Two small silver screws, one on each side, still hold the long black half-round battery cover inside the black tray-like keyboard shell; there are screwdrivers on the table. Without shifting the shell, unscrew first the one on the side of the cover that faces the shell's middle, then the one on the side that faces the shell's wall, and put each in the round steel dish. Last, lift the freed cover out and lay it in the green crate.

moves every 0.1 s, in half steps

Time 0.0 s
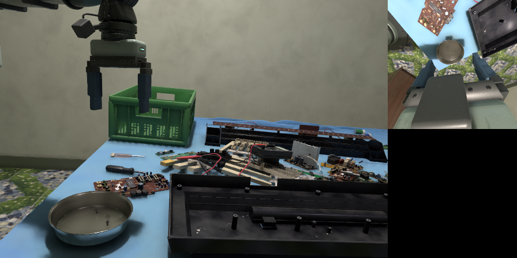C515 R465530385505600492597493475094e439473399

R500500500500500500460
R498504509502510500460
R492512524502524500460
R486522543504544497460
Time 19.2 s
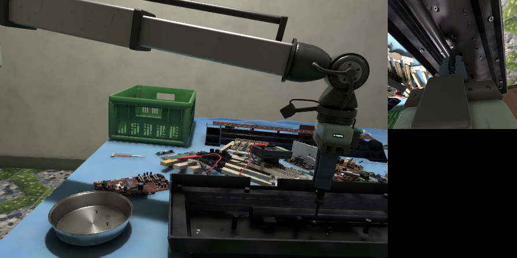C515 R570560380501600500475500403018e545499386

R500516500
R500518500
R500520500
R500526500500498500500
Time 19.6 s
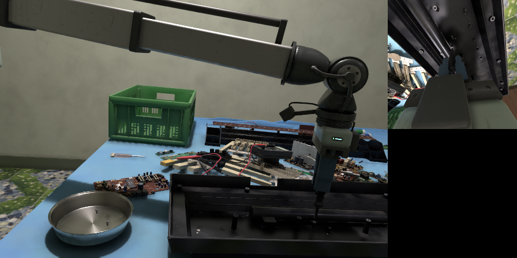C515 R570561380501600500475500403018e545501386

R500528500500484500500
R500528500500468500500
R500528500500458500500
R500528500500458502500
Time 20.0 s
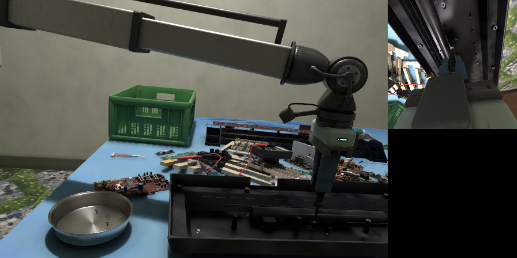C515 R570561380501600500497500400018e545501386

R500528500500462502500
R500528500500466500500
R500528500500468500500
R500528498500466502500
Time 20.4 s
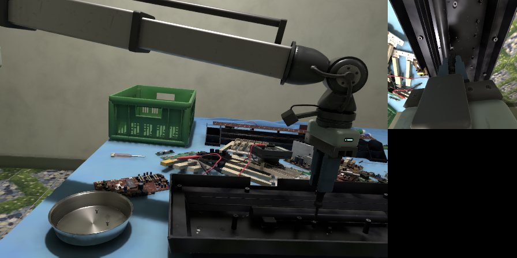C515 R570561380501600500520500402018e545501386

R502530498500466502500
R500528500500468500500
R500528500500468500500
R500530500500468500500
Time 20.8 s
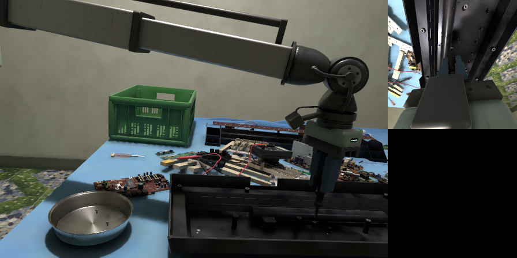C515 R570562380501600500542500409018e545501386

R500530500500468502500
R500528500500466502500
R500528500500466502500
R500528498500468500500
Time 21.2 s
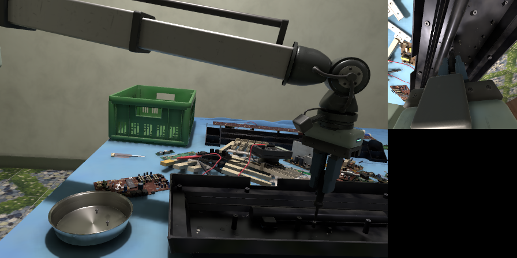C515 R570562379501600501562500421018e546501385

R500528500500468500500
R500528500498466500500
R500528500498466502500
R500528498500468502500
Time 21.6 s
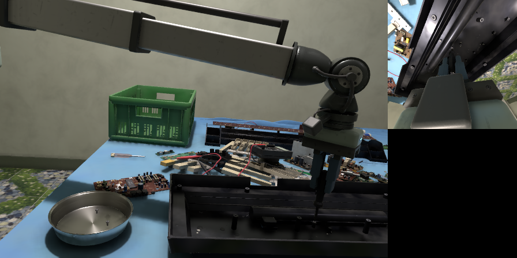C515 R570562379500600500578500437018e546501386

R500528498500468500500
R500530498500468500500
R500530500498466500500
R500530500498466502500
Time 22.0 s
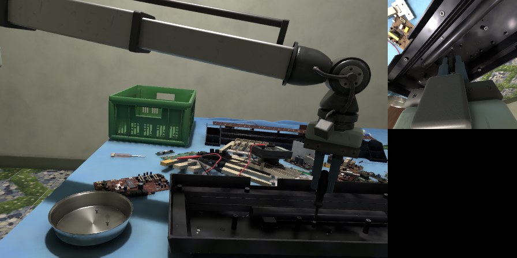C515 R570562379501600500590500456018e546501385

R500530500498466500500
R502530498500468500500
R502530498500468500500
R502530500500466502500
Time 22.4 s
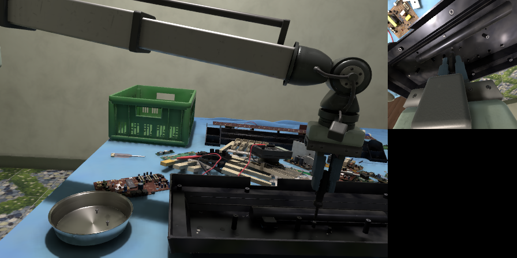C515 R570562379500600501597500478018e546501385

R502530500498458500500
R500530500498452500500
R502530500500442500500
R502530500500430500500
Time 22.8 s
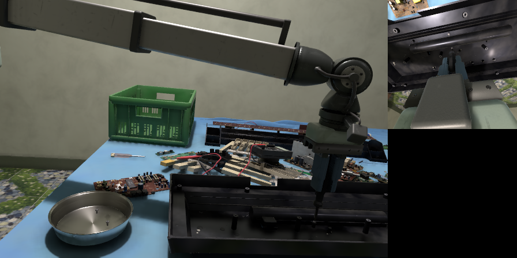C515 R571562379500600501599500513018e547501385

R502530500500410500500
R502530502498392500500
R502530502498386500500
R502530502500392500500
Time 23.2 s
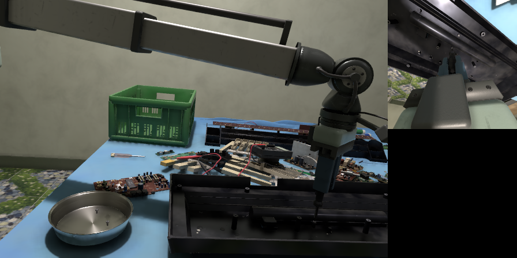C515 R571562380499600500565500576018e548501386

R502530500500428500500
hold
R500530500500494498500
hold
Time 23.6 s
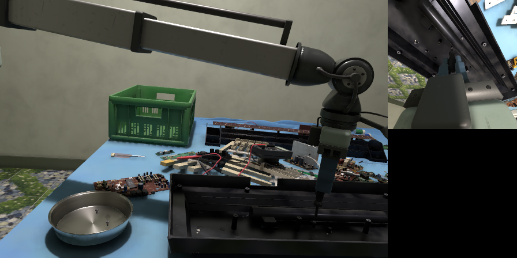C515 R571562380500600500546500589018e548501386

hold
hold
R500510500
R500494500500506500500
R500490498500544500500
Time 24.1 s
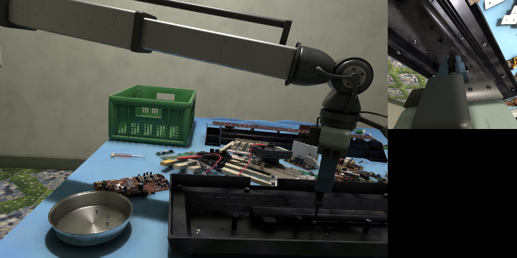C515 R571561380500600500547500588018e547501386

R500492498500588500500
R498498498500610500500
R498498498500614500500
R496498499500614500500
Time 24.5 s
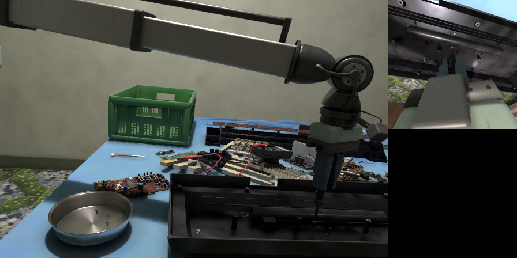C515 R571561379500600500593500537018e547500385

R498498500500614500500
R498500500500614500500
R498500500500614500500
R496500501500612500500
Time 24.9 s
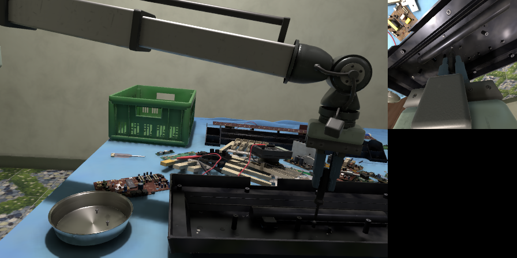C515 R570561379500600500595500468018e546500385

R496500503502616500500
R498500502502616500500
R500500502500616500500
R500498502500612500500
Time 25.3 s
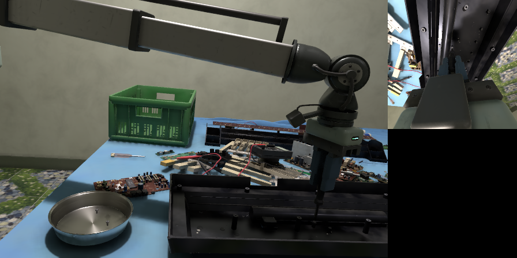C515 R570561380501600500532500405018e545500386

R501498504500614500500
R499500504500616500500
R501500504500614500500
R500500502500616500500
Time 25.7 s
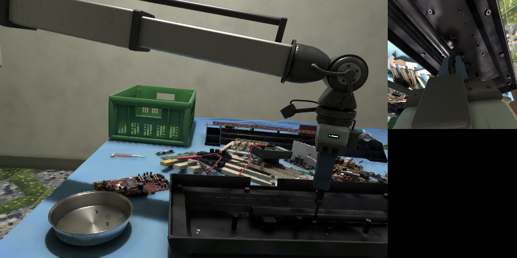C515 R570561380501600500453500412018e545500387

R502500502500616500500
R502500502500612500500
R502500502500614500500
R502498500500614500500
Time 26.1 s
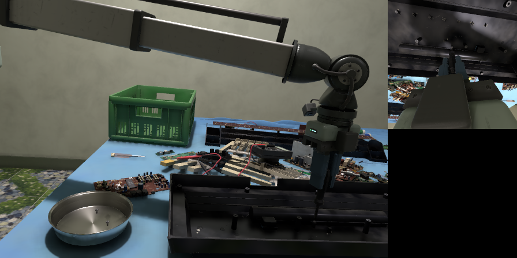C515 R570561381500600499404500474018e546500387

R504500499500614500500
R504500499500614500500
R502500500500614500500
R502498498500616498500
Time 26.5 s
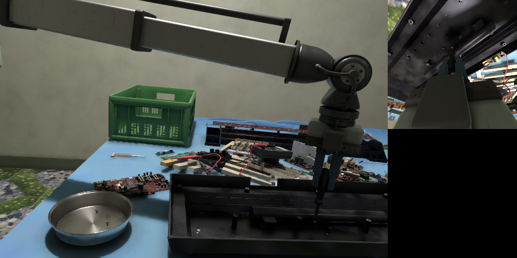C515 R571561381499600499415500553018e547500387

R502500498500612498500
R502500498500612500500
R502502498500614500500
R502508498500594500500
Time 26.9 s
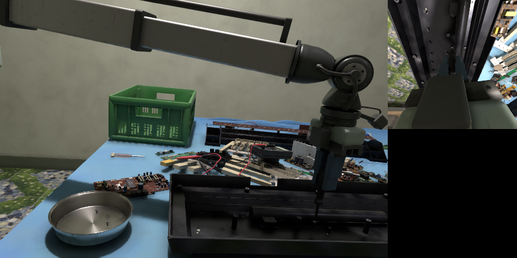C515 R571561380499600500479500598018e547500386

R500516500500554500500
R500518500500496500500
R500514502500438500500
R500514502500400500500
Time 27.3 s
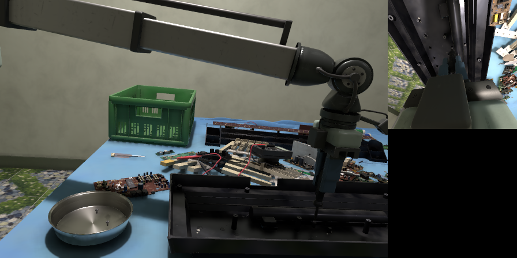C515 R571562380499600500484500599018e548501386

R498514502500386500500
R498514502500384500500
R498514502500384500500
R498514502500382500500
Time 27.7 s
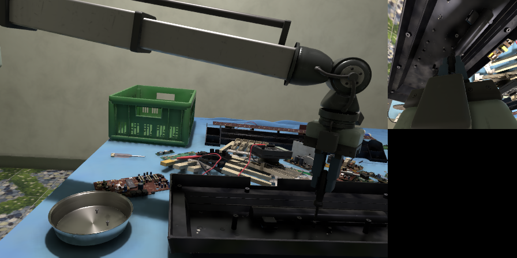C515 R571562380500600499418500557018e547501387

R498514500500384500500
R498514500500384500500
R498514500500382500500
R498514498500382500500
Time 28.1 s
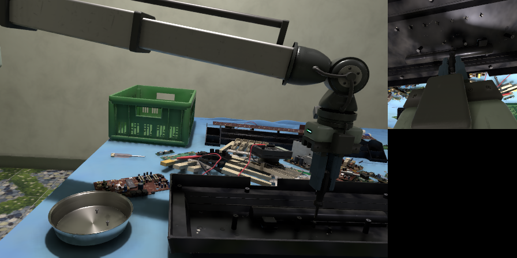C515 R570562381500600499402500479018e546501387

R498514498500384500500
R498514498500384500500
R498514498500382500500
R500514498500384500500
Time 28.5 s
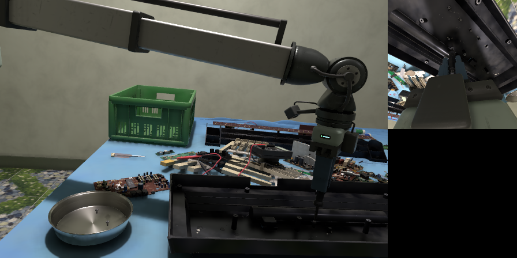C515 R570562380501600499448500415018e545501387

R500514498500382500500
R500514498500384500500
R500514498500382500500
R502514498500382500500
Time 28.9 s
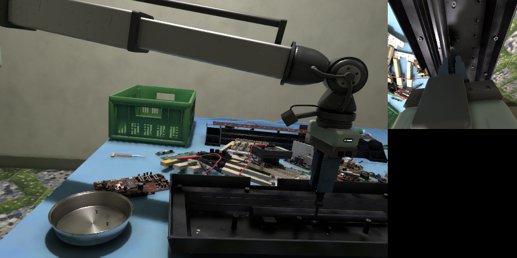C515 R570562380501600500526500403018e545501386

R502514498500382502500
R502514498500382502500
R502514500500384500500
R502514500500384500500
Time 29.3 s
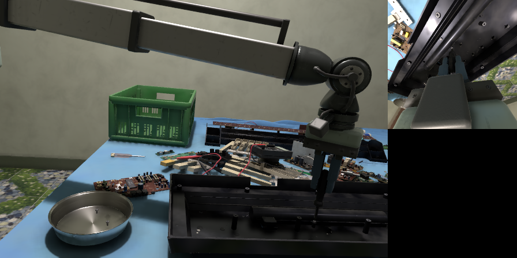C515 R570562379500600501588500453018e546501385

R502514500500382500500
R502514500500382500500
R502514502500384500500
R502514502500384500500
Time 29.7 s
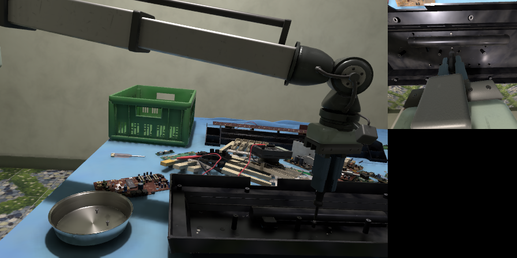C515 R571561379500600501594500533018e547501385

R502514502500384500500
R502514502500386500500
R500514502500418500500
R500514502500464500500
